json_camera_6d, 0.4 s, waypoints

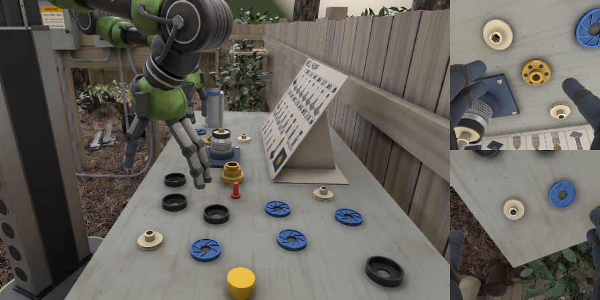R -102 30 516, -1 93 37, 91 16 -39, 126, tips 0 -75 146, 12 74 147, -12 74 147. L -90 -112 1008, 8 95 30, 39 -31 87, 79, tips 0 49 146, 12 -48 147, -12 -48 147. Base. Camera 365, 1 -93 -37
{"right": {"position": [-0.102, 0.030, 0.516], "rotation": [0.419, -0.333, 0.845, 0.908, 0.164, -0.386], "gripper": 0.126, "thumb": [0.000, -0.075, 0.146], "index": [0.012, 0.074, 0.147], "middle": [-0.012, 0.074, 0.147]}, "left": {"position": [-0.090, -0.112, 1.008], "rotation": [-0.916, -0.049, 0.398, 0.394, -0.306, 0.867], "gripper": 0.079, "thumb": [0.000, 0.049, 0.146], "index": [0.012, -0.048, 0.147], "middle": [-0.012, -0.048, 0.147]}, "base": [0.000, 0.000, 0.000]}

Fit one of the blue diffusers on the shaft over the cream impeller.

{"right": {"position": [-0.102, 0.030, 0.516], "rotation": [0.419, -0.333, 0.845, 0.908, 0.163, -0.386], "gripper": 0.126, "thumb": [0.000, -0.075, 0.146], "index": [0.012, 0.074, 0.147], "middle": [-0.012, 0.074, 0.147]}, "left": {"position": [-0.094, -0.113, 1.119], "rotation": [-1.000, 0.000, -0.016, -0.014, -0.368, 0.930], "gripper": 0.080, "thumb": [0.000, 0.049, 0.146], "index": [0.012, -0.048, 0.147], "middle": [-0.012, -0.048, 0.147]}, "base": [0.000, 0.000, 0.000]}
